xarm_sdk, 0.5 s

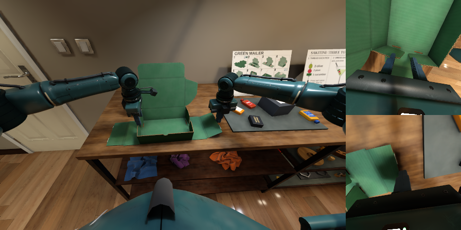R 520 -270 45, 0 -8 -100, 2 -100 8, 0. L 516 124 84, 10 0 -100, -99 -3 -10, 42. Base. Camera 109 -7 455, 75 -5 -66, -7 -100 0
right.set_servo_cartesian([520.1, -270.2, 45.0, 175.4, -0.2, 0.9])
right.set_gripper_position(0)
left.set_servo_cartesian([515.7, 124.0, 83.9, -174.4, -0.1, -88.3])
left.set_gripper_position(327)
base.move(0.0, 0.0, 0.0)

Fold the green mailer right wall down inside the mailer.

right.set_servo_cartesian([522.3, -275.1, 47.4, 176.3, 0.0, 1.2])
right.set_gripper_position(3)
left.set_servo_cartesian([516.7, 125.9, 62.3, -176.3, 0.0, -88.4])
left.set_gripper_position(348)
base.move(0.0, -0.1, 0.0)
